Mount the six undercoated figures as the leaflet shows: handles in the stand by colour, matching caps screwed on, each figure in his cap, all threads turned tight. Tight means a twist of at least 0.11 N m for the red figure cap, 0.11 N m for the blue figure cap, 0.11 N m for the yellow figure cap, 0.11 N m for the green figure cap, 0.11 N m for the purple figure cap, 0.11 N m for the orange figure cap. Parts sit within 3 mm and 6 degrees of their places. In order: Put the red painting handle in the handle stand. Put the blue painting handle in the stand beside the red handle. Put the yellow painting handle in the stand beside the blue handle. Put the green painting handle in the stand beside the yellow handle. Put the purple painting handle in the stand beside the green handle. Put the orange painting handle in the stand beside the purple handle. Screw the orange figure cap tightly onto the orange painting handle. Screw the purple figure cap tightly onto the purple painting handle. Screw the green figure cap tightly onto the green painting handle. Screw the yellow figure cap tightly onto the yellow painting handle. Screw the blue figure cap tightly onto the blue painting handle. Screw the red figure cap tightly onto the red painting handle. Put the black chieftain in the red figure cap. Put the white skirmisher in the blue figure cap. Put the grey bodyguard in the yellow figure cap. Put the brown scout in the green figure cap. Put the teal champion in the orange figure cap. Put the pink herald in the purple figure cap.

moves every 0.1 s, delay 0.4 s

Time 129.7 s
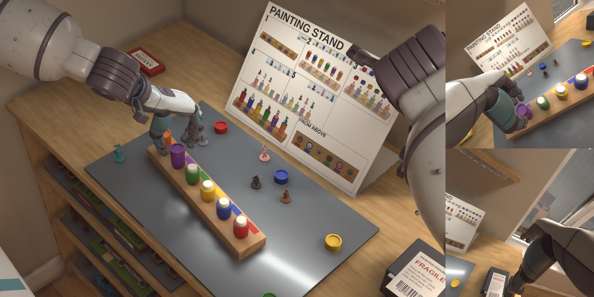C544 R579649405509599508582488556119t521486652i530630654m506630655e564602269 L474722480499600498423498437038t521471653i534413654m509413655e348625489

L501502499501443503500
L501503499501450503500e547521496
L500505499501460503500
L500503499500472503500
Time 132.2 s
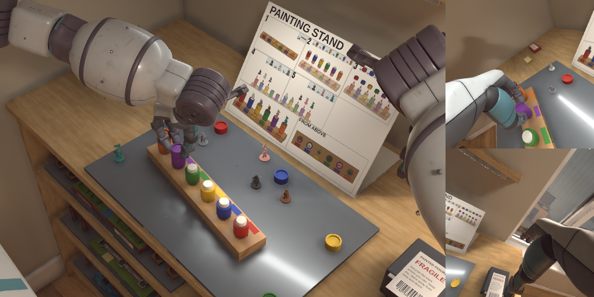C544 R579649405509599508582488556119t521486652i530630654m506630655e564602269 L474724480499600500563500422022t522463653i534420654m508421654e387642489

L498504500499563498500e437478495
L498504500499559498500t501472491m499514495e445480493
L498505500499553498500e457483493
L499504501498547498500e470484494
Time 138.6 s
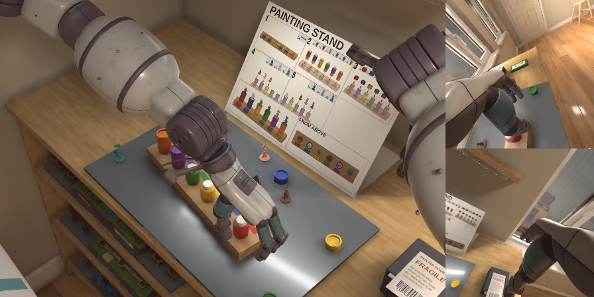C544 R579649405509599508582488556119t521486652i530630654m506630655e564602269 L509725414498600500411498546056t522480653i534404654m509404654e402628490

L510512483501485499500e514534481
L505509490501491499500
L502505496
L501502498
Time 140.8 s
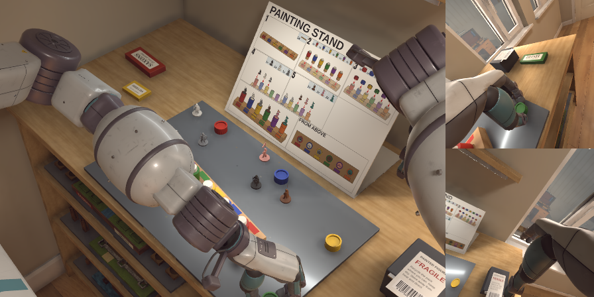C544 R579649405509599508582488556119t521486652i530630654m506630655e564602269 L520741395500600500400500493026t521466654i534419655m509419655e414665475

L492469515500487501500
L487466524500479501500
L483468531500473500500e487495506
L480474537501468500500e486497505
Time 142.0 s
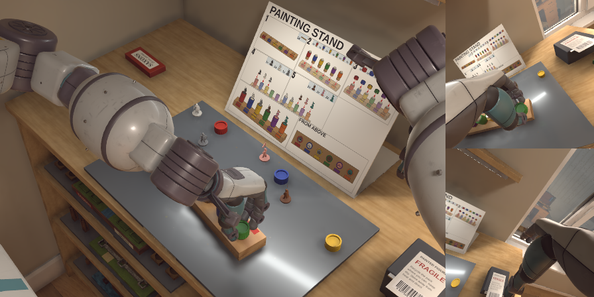C544 R579649405509599508582488556119t521486652i530630654m506630655e564602269 L506718422500600499438499422024t522464653i534420654m509419655e403661480

L480499537501466501500e507467514
L480499538502466502500e510450519
L480499540501464502500e509448517
L480502540500464502500e504459512
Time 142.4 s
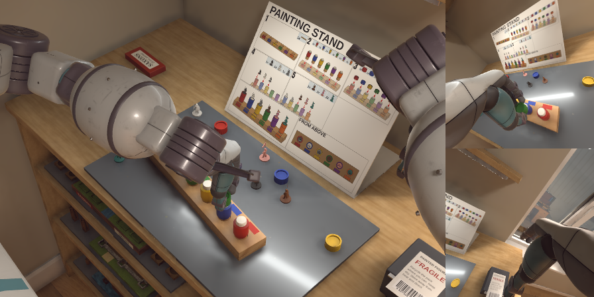C544 R579649405509599508582488556119t521486652i530630654m506630655e564602269 L498714439500600498483498401024t522464653i534420654m509419655e400664480

L480506538500464501500e500472509
L482508532500469501500e500481506
L487508525500476501500e500485504
L492506517500484501500e502488502
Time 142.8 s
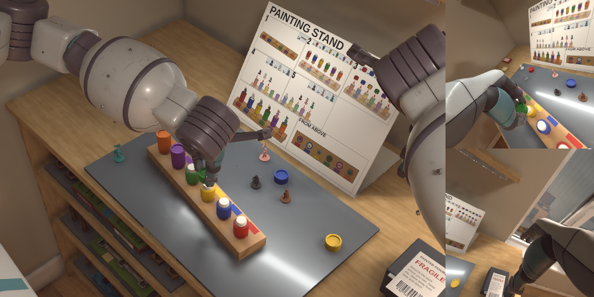C544 R579649405509599508582488556119t521486652i530630654m506630655e564602269 L490714454500600499531499405024t522464653i534420654m509419655e401648486

L495505510500490501500e503491501
L498503504500495501500e503494501
hold
L500500500
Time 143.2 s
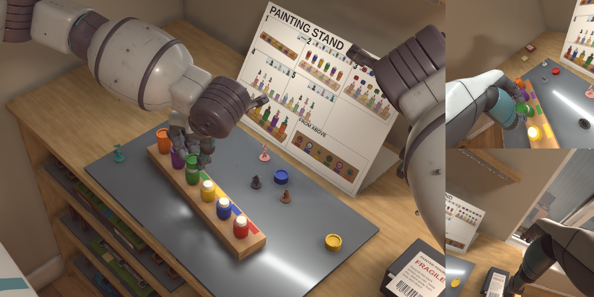C544 R579649405509599508582488556119t521486652i530630654m506630655e564602269 L484718467500600499565499424024t522464653i534420654m509419655e401639489

hold
hold
hold
hold
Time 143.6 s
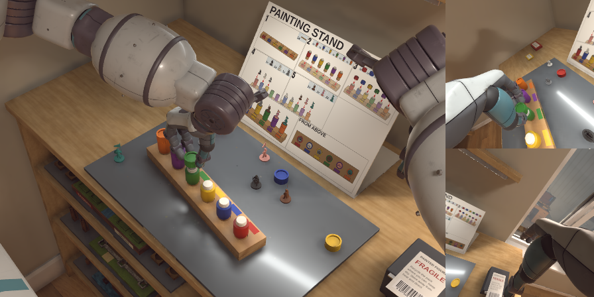C544 R579649405509599508582488556119t521486652i530630654m506630655e564602269 L483719468499600499570500429024t522464653i534420654m509419655e401636489

L500502500t502481495i499509498m499511496e501497500
L499505500t503473491i498513496m499515494e503494501
L499507500t503472491e504493501
L500508500i498513496m499515494e504495500
L501507501e503497500
L500506501
L499507499
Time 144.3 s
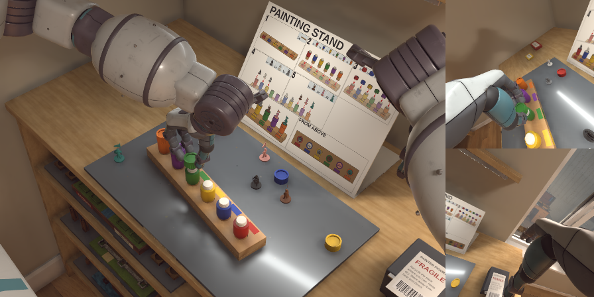C544 R579649405509599508582488556119t521486652i530630654m506630655e564602269 L482720468499600499570500429023t522464653i534421655m509420655e402635489

L500505500500502500500t502474491i497512496
L500506500500511500500
L499507500500524500500
L499507500500540500500e480485506
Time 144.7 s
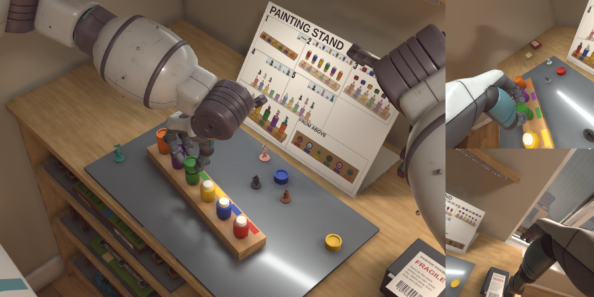C544 R579649405509599508582488556119t521486652i530630654m506630655e564602269 L482723468499600499570500429022t522463653i535421654m508420655e403634489

L498507500500552500500e466484508
L498506500499559500500t502472491i498513497e453484508
L497507500499561499500e444483507
L498506500499562499500t503471490i498514496e439480504
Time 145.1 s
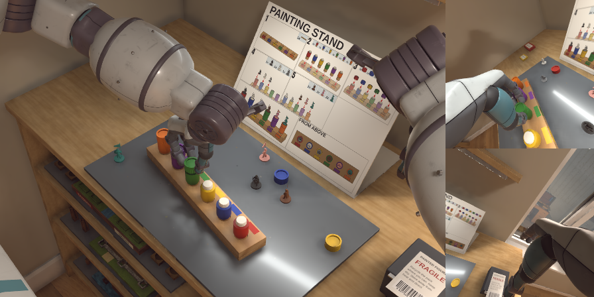C544 R579649405509599508582488556119t521486652i530630654m506630655e564602269 L483723468499600500558500419022t522464653i534421654m508420654e401633490

L498507500499563499500e438481501
L498507501499561499500t502472491i498513496e443481498
L497507501498558499500e454481497
L498507501498553499500e470478497
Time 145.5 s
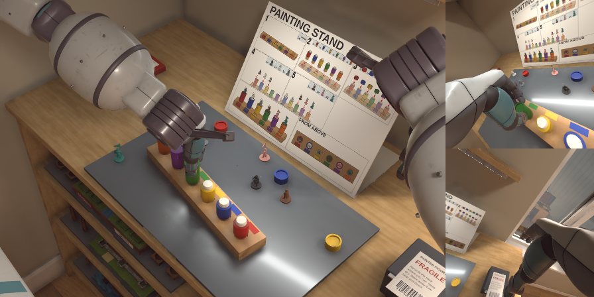C544 R579649405509599508582488556119t521486652i530630654m506630655e564602269 L483724468498600500485500401022t522464653i534422655m508420654e386625493

L498507501498548499500
L499507501498540500500t502473491i497511496m500513495
L499507501498533500500
L500507502498525500500e528465502
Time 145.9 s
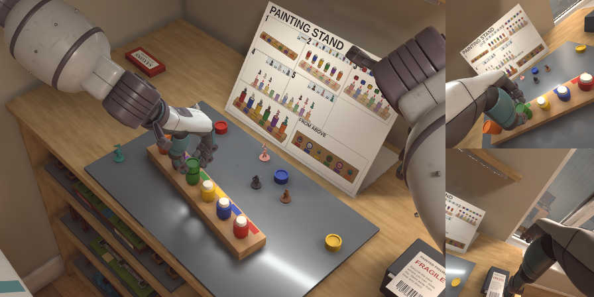C544 R579649405509599509582488556119t521486652i530630654m506630655e564602269 L482724468498600501416499446022t522464653i535422654m508421654e366616493

L499507502498519500500e529470500
L499507502499515501500t502471490i498513496m500514495e525480500
L500505503500513501500e517489499
L500506502500512501500e506503501
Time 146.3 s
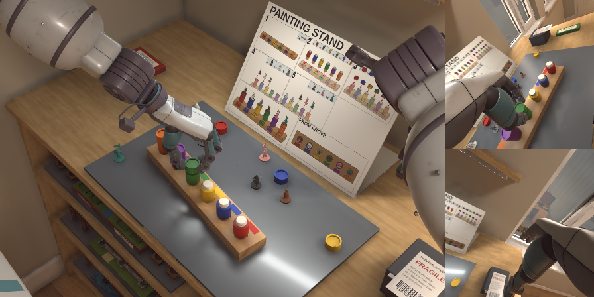C544 R579649405509599508582488556119t521486652i530630654m506630655e564602269 L482724468499600501400499501022t522464653i534422654m508421654e366603493

L499505501500513501500e492520502
L499506500499517501500e483535502
L499505501499521501500
L500505502499527500500
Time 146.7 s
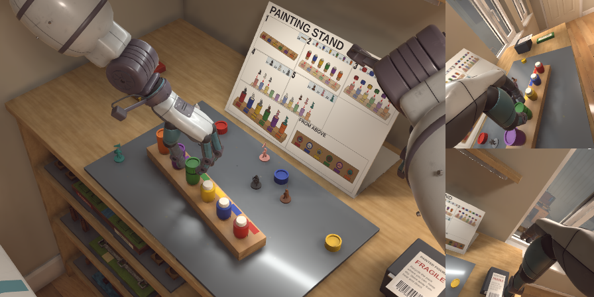C544 R579649405509599508582488556119t521486652i530630654m506630655e564602269 L482724469500600500403500524022t522464653i534422654m508421654e374595493

L499506500499532500500
L500506501499539500500e517526502
L501506501500546500500e534519502
L501506501500553501500e547515501
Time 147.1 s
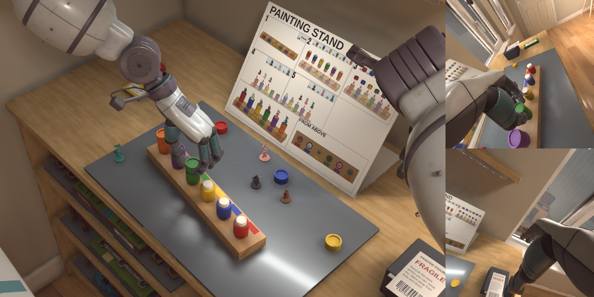C544 R579649405509599509582488556119t521486652i530630654m506630655e564602269 L482724469499600500411499545022t522464653i534422654m508420654e369604493

L501506501500558501500e557512499
L501506500500561502500e564508497
L502506500500562502500e565505494
L502506500501558502500e559501492
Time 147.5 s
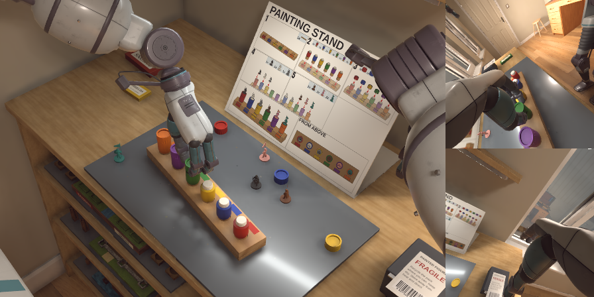C544 R578649405509599508582488556119t521486652i530630654m506630655e564602269 L482724469501600500445500584022t522464653i534422654m508420654e374615494

L502506500501550502500e549499491
L501506500501539502500e536498492
L500506499501527501500e525499494
L500506500501516501500
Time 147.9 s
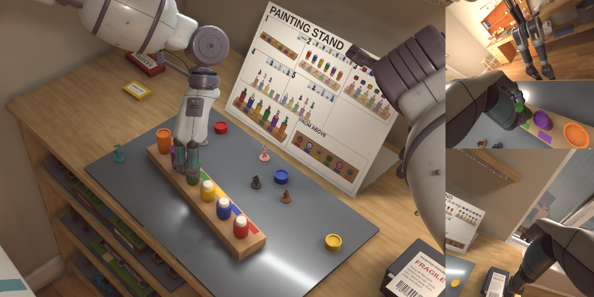C544 R579649405509599508582488556119t521486652i530630654m506630655e564602269 L482724469501600499525500597022t522464653i534422654m508420654e395618493

L500506500501508501500
L500506500
hold
hold
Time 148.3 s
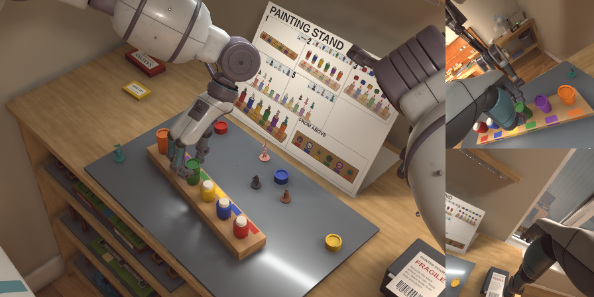C544 R579649405509599508582488556119t521486652i530630654m506630655e564602269 L483724469500600499573500569022t522464653i534422654m508420654e409617490

L500503500t501484495i499507498m500508497
L500500500t500499500i500501500m500501500
Lt500501500i500499500m500499500
hold
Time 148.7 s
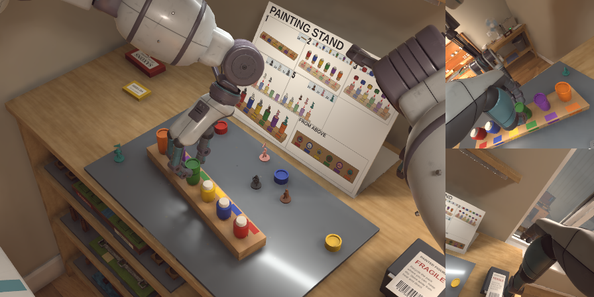C544 R579649405509599508582488556119t521486652i530630654m506630655e564602269 L483724469499600500577500564022t522464653i534422654m508420654e411616489

Li500499500m500499500
L500500499500498500500t500500499i500499500m500499500
L500497499500489500500t500504500i500496500m500496500
L500494500500477500500t499506500i499493500m500494500e483499504
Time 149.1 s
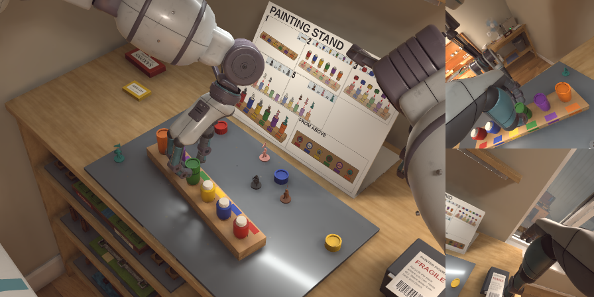C544 R579649405509599508582488556119t521486652i530630654m506630655e564602269 L483724469499600500577501563026t522466653i534421654m508419654e411616489

L499494501500461500500t499504500m501495500e469500507
L499495501500450499500m501498500e456501508
L497498501499443499500e445502508
L498498501499440499500t500499500m500501500
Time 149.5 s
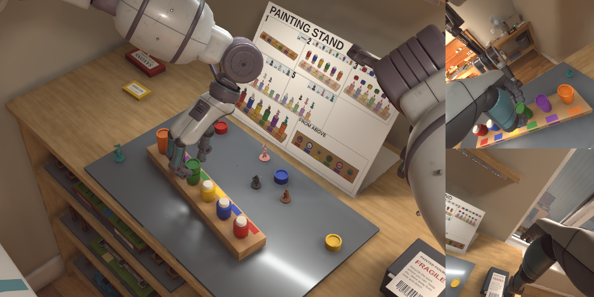C544 R579649405509599508582488556119t521486652i530630654m506630655e564602269 L483723469499600500571500571031t522468653i534418654m508416654e410616490

L498500500499439499500e438497504
L499501499499440498500
L500500499500447498500e450488499
L499499499500454498500
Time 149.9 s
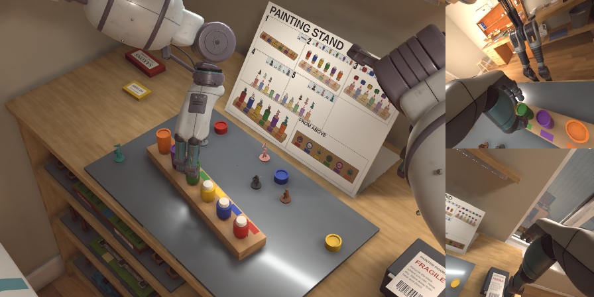C544 R579649405509599509582488556119t521486652i530630654m506630655e564602269 L483721469499600501508499600038t522471653i533413654m509412655e395616493

L500499499500461498500
L499501500500466498500e479489498
L500500500500471498500e485490498
L500499499500476499500e487495498
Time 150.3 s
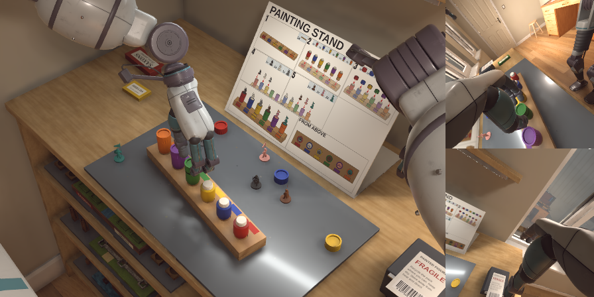C544 R579649405509599508582488556119t521486652i530630654m506630655e564602269 L482722469498600501436498576037t522470653i533413654m509413654e373614494

L500498499500480499500e489499498
L499501499500482499500
L499502499500482499500
L500500499500480500500
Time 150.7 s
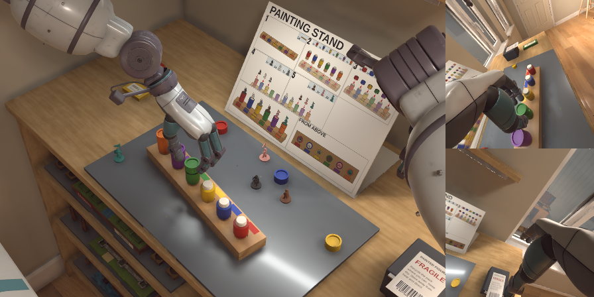C544 R579649405509599508582488556119t521486652i530630654m506630655e564602269 L482722469499600500408499540037t522470653i533413654m509413654e365608493

L500500500500477500500
L500501500501473500500
L500501500501470500500
L500500500501465500500e499522499
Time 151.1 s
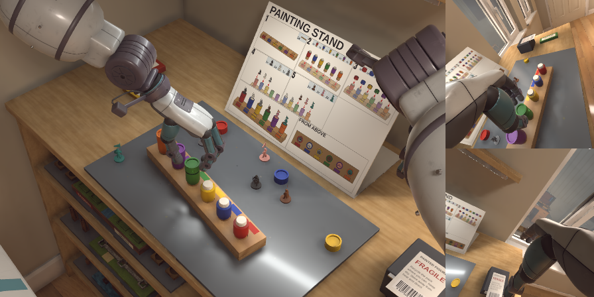C544 R579649405509599508582488556119t521486652i530630654m506630655e564602269 L482722468499600499401499514037t522470653i533413654m509413654e361608492

L501500500501460499500
L501500499501455500500e522520502
L501501499501448500500
L501500499502442501500e552522503
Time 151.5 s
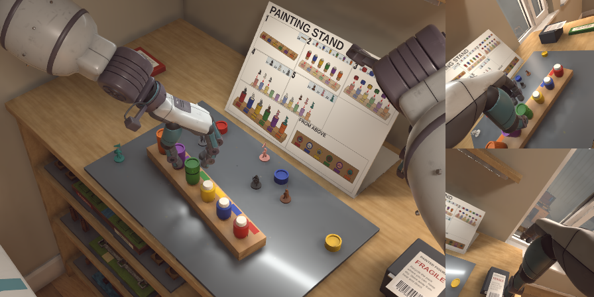C544 R579649405509599508582488556119t521486652i530630654m506630655e564602269 L482722468498600499403498476037t522470653i533413654m509413654e356617491

L501502499502440501500
L502501499501440502500e565524498
L500503498501440503500
L500503499501444503500e554526492
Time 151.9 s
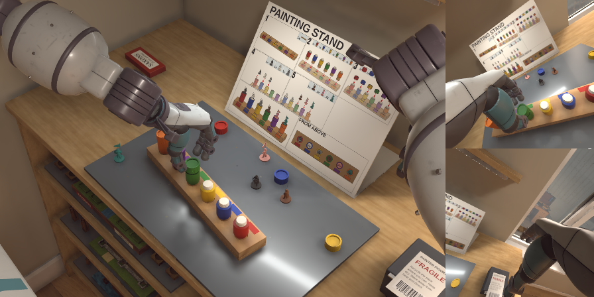C544 R579649405509599508582488556119t521486652i530630654m506630655e564602269 L482721468500600498439499421037t522470653i533413654m509413654e363625492

L500504498501452503500
L500504499500463503500
L499504498500475503500e522510495
L499503499500485502500e515499498
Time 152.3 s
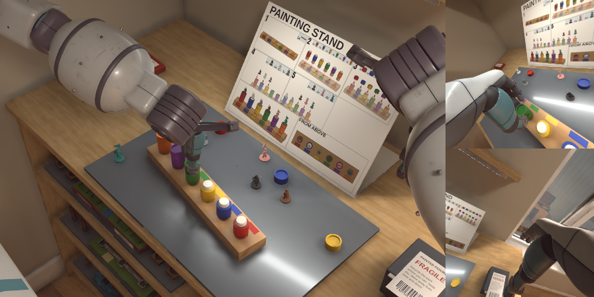C544 R579649405509599508582488556119t521486652i530630654m506630655e564602269 L483722468501600499518499402037t522470653i533413654m509413655e385635491

hold
hold
hold
hold
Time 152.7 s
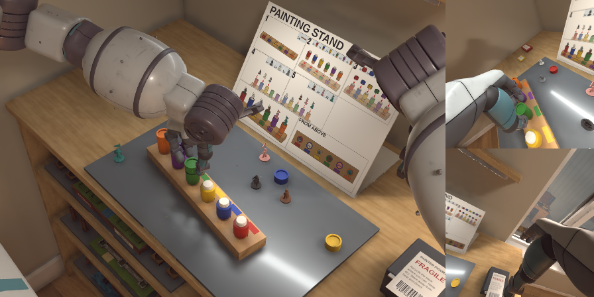C544 R579649405509599508582488556119t521486652i530630654m506630655e564602269 L482723468500600500561500421037t522470653i533413654m509413654e397643488

Lm500501500
Lt500496500i500504500m500505500
Lt500492500i500507500m500508500
Lt500490500i500510500m500505500
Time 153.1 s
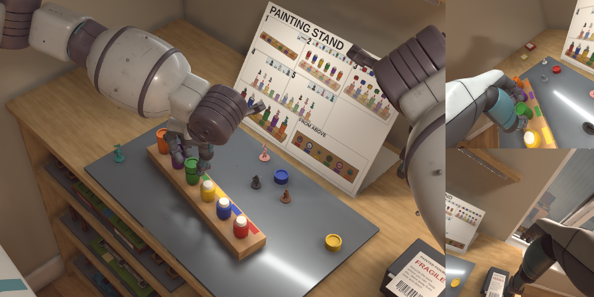C544 R579649405509599508582488556119t521486652i530630654m506630655e564602269 L482723468499600500563500423037t522470653i533413654m509413654e399642488

Lt499500500i500504500m500505500
Lt500493498m500504498
Lt502481494i499506497m500509496
Lt503473491i498510496m499511495
L501500500500501500500
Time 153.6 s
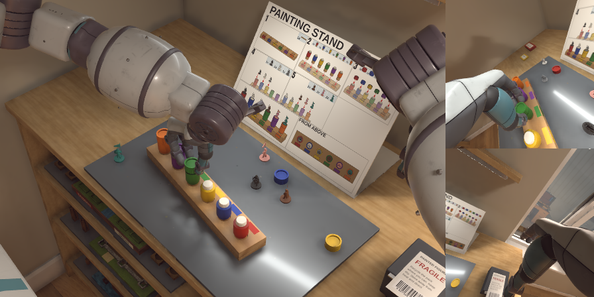C544 R579649405509599508582488556119t521486652i530630654m506630655e564602269 L482723468499600500563500423026t522466653i534419655m509419655e399642488

L501503500500510500500i498513497m499512496
L500506500500522500500t502477493
L499506500500537500500t502476492i498514496m500513495e478484507
L499506500499550500500t502473491i498515496m500513495e466477510
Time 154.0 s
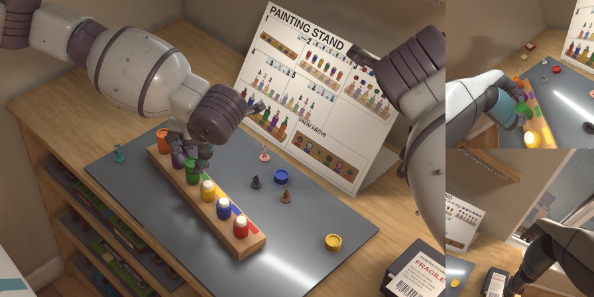C544 R579649405509599508582488556119t521486652i530630654m506630655e564602269 L482723468499600500563500423023t522463652i534419654m509421654e399642488

L499505501499558500500e454474510
L498506501499561499500e444475507
L498505501499561499500e439476504
L498505500498561499500e439478500
